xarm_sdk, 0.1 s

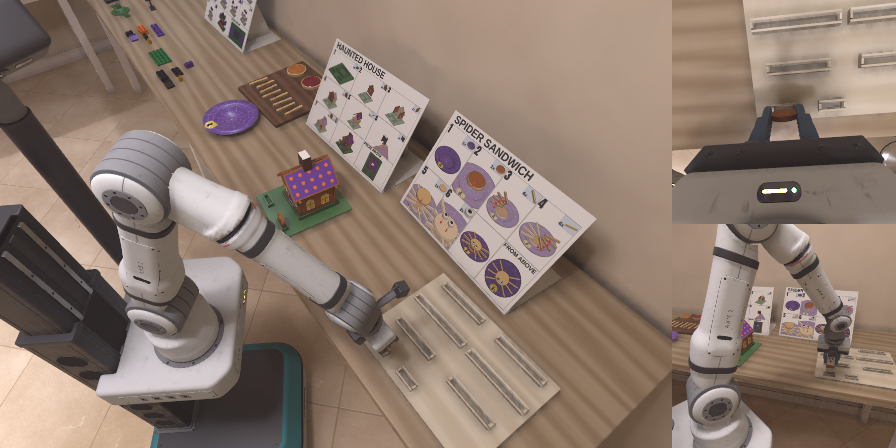R 506 -64 73, 29 17 -94, 52 -85 0, 33. Base. Camera 433 -427 912, -1 62 -78, 100 -5 -5
arm.set_servo_cartesian([506.1, -64.0, 73.0, 179.8, -19.5, 31.5])
arm.set_gripper_position(254)
base.move(0.0, 0.0, 0.0)

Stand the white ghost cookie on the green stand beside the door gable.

arm.set_servo_cartesian([505.1, -63.1, 77.8, 179.8, -19.5, 31.5])
arm.set_gripper_position(182)
